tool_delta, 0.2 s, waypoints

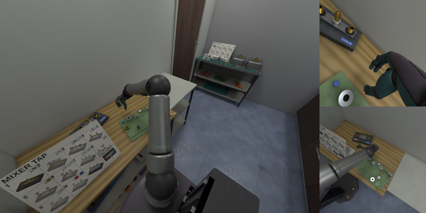R -305 623 659, -2 100 1, -86 -2 51, 43, tips 15 18 124, 24 76 125, 6 75 125, -10 41 65, -22 39 59. Base. Camera 756, 0 68 73, 100 0 0

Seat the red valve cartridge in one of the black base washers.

R444451502499500504501t500499500i500500500m500500500r500500499l500500500 B500500500
